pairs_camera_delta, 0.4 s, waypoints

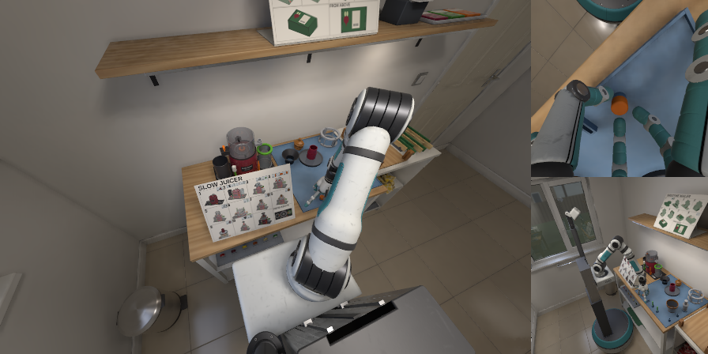R 308 104 954, 0 62 79, -24 -76 60, 38, tips 0 -27 147, 112 -37 129, 16 21 147, -16 22 147, -113 -37 129. Base. Head -20 52. Camera 857, 0 -62 -79

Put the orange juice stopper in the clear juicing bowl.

position x=+0 y=+2 z=+3 rotation rx=+0.1 ry=+0.0 rz=+0.0 grip=-1 thumb thumb_x=+0 thumb_y=+0 thumb_z=+0 index index_x=+0 index_y=+1 index_z=+1 middle middle_x=+0 middle_y=+0 middle_z=+0 ring ring_x=+0 ring_y=+1 ring_z=+1 little little_x=+0 little_y=+0 little_z=+0 | base forward=+0 left=+0 turn_left=+0.0
